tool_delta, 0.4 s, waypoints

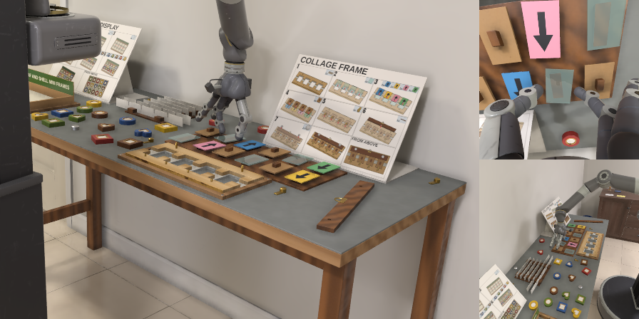R 3 497 1772, 0 100 0, -63 0 78, 59, tips 0 -43 176, 30 123 159, 0 39 178, -30 123 159. Base. Camera 539, 2 32 95, 100 -6 0

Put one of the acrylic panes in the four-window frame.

R500500516500500500501t500500501i500503498m500500500r500502498
